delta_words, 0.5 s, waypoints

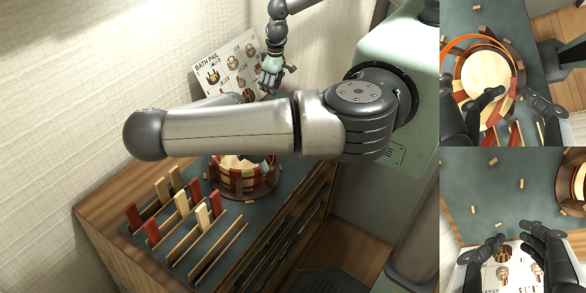R 167 752 1120, 0 100 0, -69 0 -73, 24, tips 0 -22 145, 23 20 146, 0 20 146, -23 20 146. L 81 796 753, 19 94 27, 51 14 -85, 25, tips 0 22 145, 23 -99 132, 0 -21 146, -23 -100 131. Base. Camera 951, -4 68 73, 100 5 0

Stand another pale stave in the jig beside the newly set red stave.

R right 0 open 1t500500500i500500500m500500500r500500500 L left 66 up 30 near 47 tipnear 1 cw 53 tipleft 6 open 1t500501500i500495496m500500500r500498499 B500500500
